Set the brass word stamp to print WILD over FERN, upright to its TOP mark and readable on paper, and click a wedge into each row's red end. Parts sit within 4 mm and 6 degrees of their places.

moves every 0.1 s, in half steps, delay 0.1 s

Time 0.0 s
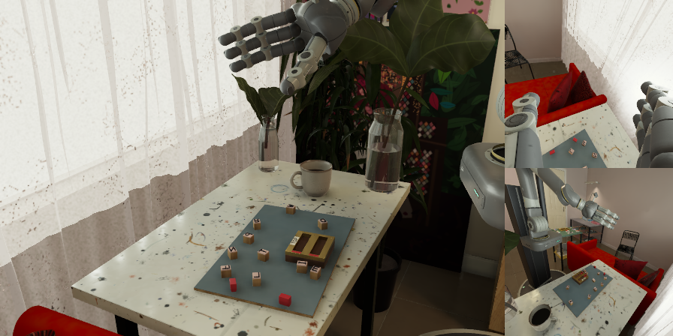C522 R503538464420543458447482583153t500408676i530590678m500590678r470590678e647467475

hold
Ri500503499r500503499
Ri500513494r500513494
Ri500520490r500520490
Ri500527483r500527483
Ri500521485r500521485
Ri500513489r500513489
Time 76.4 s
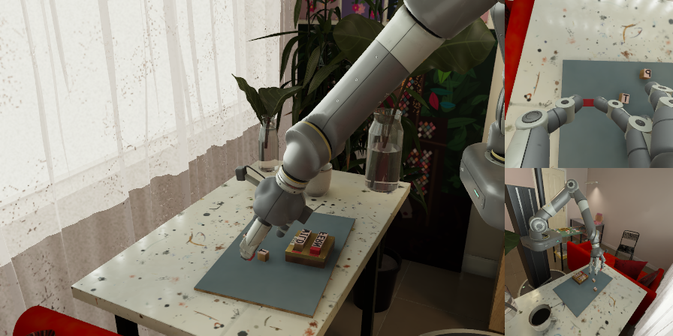C522 R498631468459588524545497589016t500479675i530596676m500518678r470598675e587497425

R523500518502546501500e528572410
R528500522502554501500
R532500523502562501500
R537502527501572498500
R540502530501580498500
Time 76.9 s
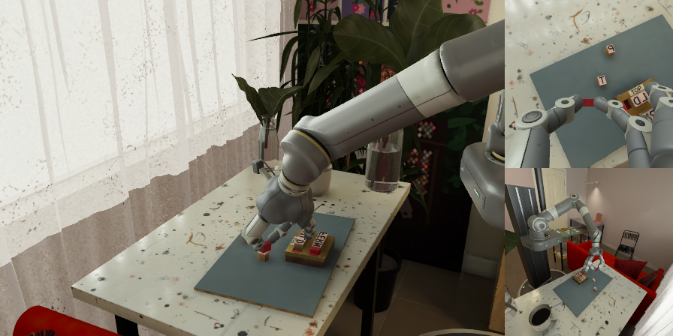C522 R506630474476588541583497556016t500479675i530595676m500518678r470598675e595518401

R543502536501584498500
R542504537501584498500
R540516537501580498500e446570509
R537528534501572498500e446560516
R527532526500552500500e456542517
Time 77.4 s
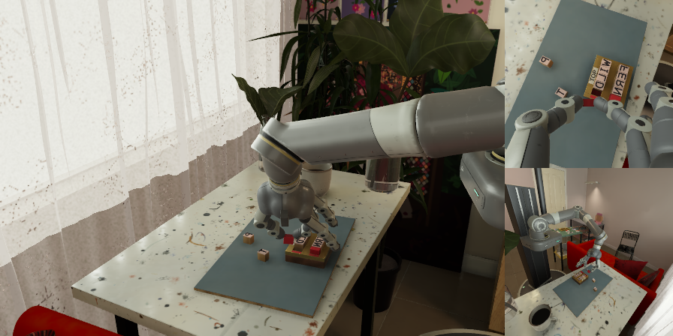C522 R519633484515588546597497475016t500479675i530595676m500518678r470598675e585545396

R517528518498532499500e465526518
R509516510498516499500
R503506503
hold
hold
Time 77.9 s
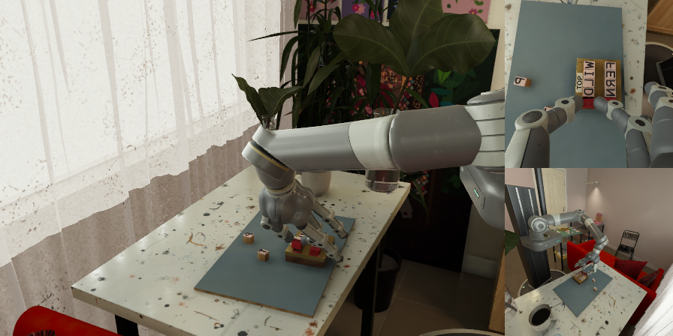C522 R522637486521588543592497460016t500479675i530595676m500518678r470598675e581549398

R501504503
R503506503
R501506503
R501504503
R502504501
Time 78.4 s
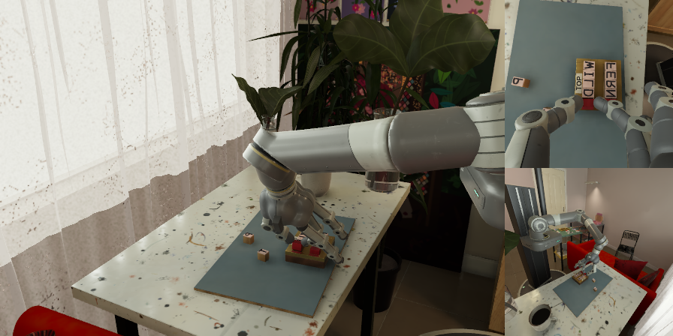C522 R522638487521588543592497461016t500479675i530595676m500518678r470598675e581549398

R500504500
R500504500
R500504500
hold
hold
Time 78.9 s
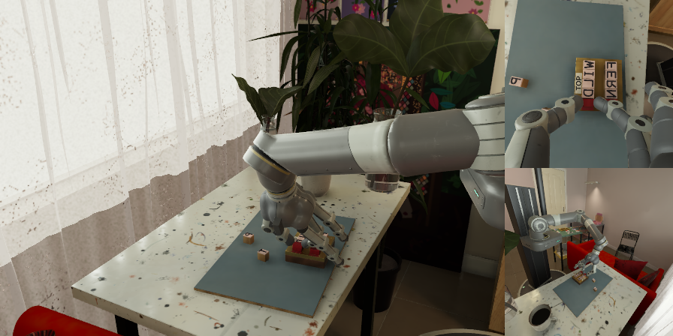C522 R522639487521588543592497461016t500479675i530595676m500518678r470598675e581550398

hold
R499498502498500499500t500502499m500496498
R499498502496500501500t500499500m500499500
Rt500499500m500501500
Rt500497500m500503500
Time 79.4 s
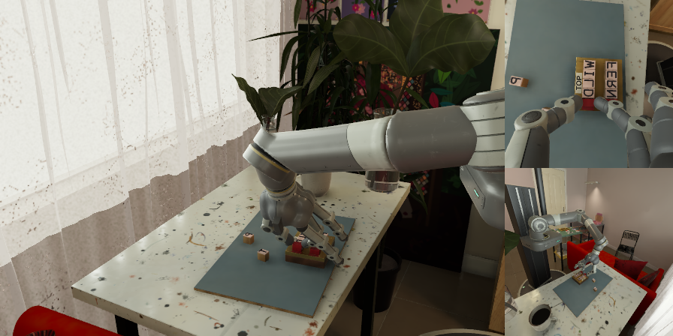C522 R522639487521589541592496461018t500478675i530595676m500519678r470598675e580549398

hold
hold
Ri500513493m500502500r500512493
Ri500520488m500502500r500516490
Ri500520487r500516490
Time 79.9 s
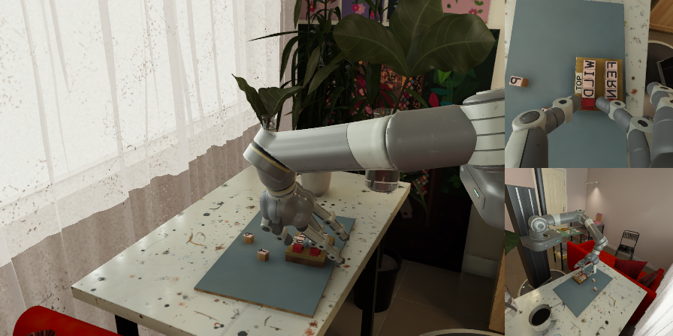C522 R522639487521589541592496461023t500475675i530602673m500522678r470604672e580548398

R497496501i500515489r500514490
R497490501i500510492r500510492
R500484500i500507495r500506494
R507480498r500504496
R522484491499500497500i500502498r500505496
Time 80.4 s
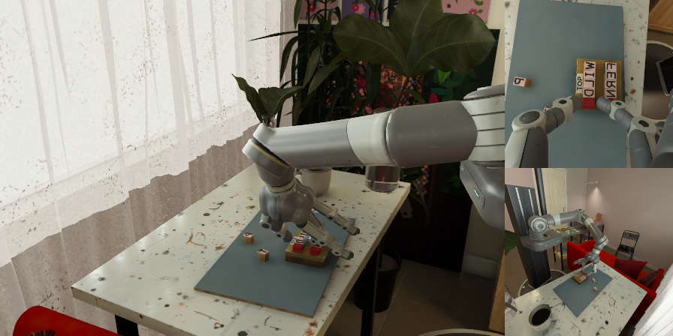C522 R522637487521589541592496461025t500475675i530623658m500523678r470620661e580547398

R539492484i500501499r500505496
R554498478497500495500r500504496
R559500475498500493500
R546502482r500502498
R531506489r500505496
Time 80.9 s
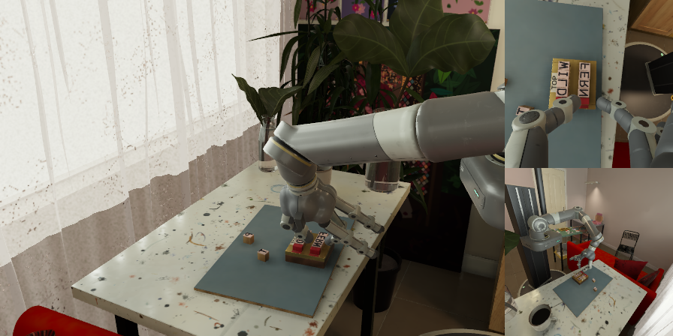C522 R535635482524589540592492461025t500475675i530625657m500523678r470621660e588543394

R515510494499500497500
R504512499r500502498
R498514499
R500516500
R500520500t500498501
